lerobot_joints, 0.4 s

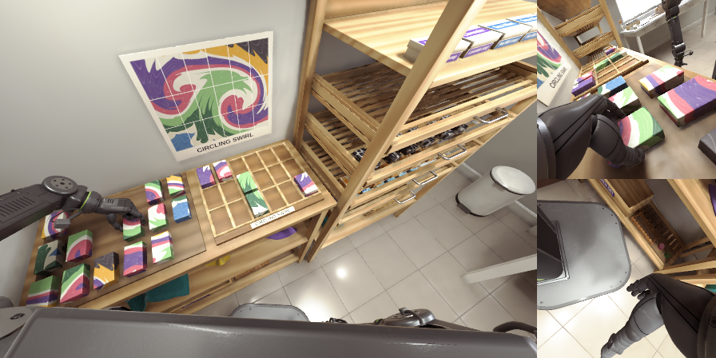R joints 11 20 -108 44 10 -21 63, 82 -216 513, -49 -34 -80, 66 46 -60, 81, tips 13 -10 103, 18 89 104, 3 90 105, -11 90 102, -24 88 86. L joints 34 76 -65 70 133 -67 -87, 367 453 890, -25 -13 -96, -46 89 0, 32, tips 13 -9 105, 12 -70 106, 5 -36 62, -9 -34 55, -18 -33 50. Torso joints 828. Base. Camera 126 5 1489, 60 3 -80, 5 -100 0
{"right_j1.pos": 10.7, "right_j2.pos": 20.2, "right_j3.pos": -108.4, "right_j4.pos": 43.5, "right_j5.pos": 10.4, "right_j6.pos": -21.4, "right_j7.pos": 62.7, "right_grip.pos": 100, "right_thumb_x.pos": 12.6, "right_thumb_y.pos": -10.4, "right_thumb_z.pos": 103.3, "right_index_x.pos": 17.7, "right_index_y.pos": 89.1, "right_index_z.pos": 104.2, "right_middle_x.pos": 3.3, "right_middle_y.pos": 89.7, "right_middle_z.pos": 105.3, "right_ring_x.pos": -10.5, "right_ring_y.pos": 90.0, "right_ring_z.pos": 102.2, "right_little_x.pos": -23.7, "right_little_y.pos": 87.9, "right_little_z.pos": 85.7, "left_j1.pos": 34.3, "left_j2.pos": 76.1, "left_j3.pos": -65.1, "left_j4.pos": 70.3, "left_j5.pos": 132.6, "left_j6.pos": -66.8, "left_j7.pos": -86.8, "left_grip.pos": 40, "left_thumb_x.pos": 12.7, "left_thumb_y.pos": -8.6, "left_thumb_z.pos": 104.6, "left_index_x.pos": 12.4, "left_index_y.pos": -69.9, "left_index_z.pos": 105.6, "left_middle_x.pos": 5.2, "left_middle_y.pos": -36.2, "left_middle_z.pos": 62.4, "left_ring_x.pos": -8.5, "left_ring_y.pos": -33.9, "left_ring_z.pos": 55.3, "left_little_x.pos": -18.1, "left_little_y.pos": -32.6, "left_little_z.pos": 50.0, "t1.pos": 827.6, "forward.pos": 0.0, "left.pos": 0.0, "turn_left.pos": 0.0}

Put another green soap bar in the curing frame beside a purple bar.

{"right_j1.pos": 10.7, "right_j2.pos": 20.2, "right_j3.pos": -108.4, "right_j4.pos": 43.5, "right_j5.pos": 10.4, "right_j6.pos": -21.4, "right_j7.pos": 62.7, "right_grip.pos": 100, "right_thumb_x.pos": 12.5, "right_thumb_y.pos": -10.3, "right_thumb_z.pos": 103.3, "right_index_x.pos": 17.8, "right_index_y.pos": 89.0, "right_index_z.pos": 104.3, "right_middle_x.pos": 3.3, "right_middle_y.pos": 89.6, "right_middle_z.pos": 105.3, "right_ring_x.pos": -10.6, "right_ring_y.pos": 89.9, "right_ring_z.pos": 102.2, "right_little_x.pos": -23.7, "right_little_y.pos": 87.8, "right_little_z.pos": 85.8, "left_j1.pos": 34.7, "left_j2.pos": 77.6, "left_j3.pos": -64.8, "left_j4.pos": 72.4, "left_j5.pos": 132.6, "left_j6.pos": -66.9, "left_j7.pos": -85.5, "left_grip.pos": 19, "left_thumb_x.pos": 12.9, "left_thumb_y.pos": -26.3, "left_thumb_z.pos": 102.7, "left_index_x.pos": 13.7, "left_index_y.pos": -53.0, "left_index_z.pos": 103.6, "left_middle_x.pos": 5.2, "left_middle_y.pos": -36.3, "left_middle_z.pos": 57.3, "left_ring_x.pos": -8.5, "left_ring_y.pos": -33.9, "left_ring_z.pos": 52.3, "left_little_x.pos": -16.8, "left_little_y.pos": -33.1, "left_little_z.pos": 46.7, "t1.pos": 827.6, "forward.pos": 0.1, "left.pos": -0.1, "turn_left.pos": 0.0}
